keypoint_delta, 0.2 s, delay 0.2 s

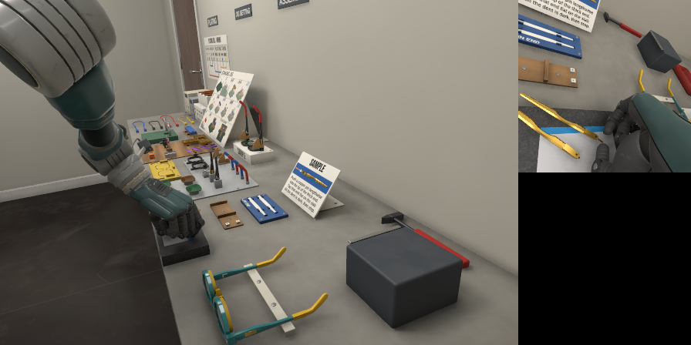R -186 362 620, 1 100 4, 98 0 -20, 5, tips 18 33 106, 18 61 108, 6 43 74, -10 40 66, -21 39 60. Base. Camera 382, -3 35 94, 100 7 0

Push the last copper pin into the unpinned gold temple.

R501488502489500492511499503t500491502i498508500m500500500r500500500l500500500 B500500500
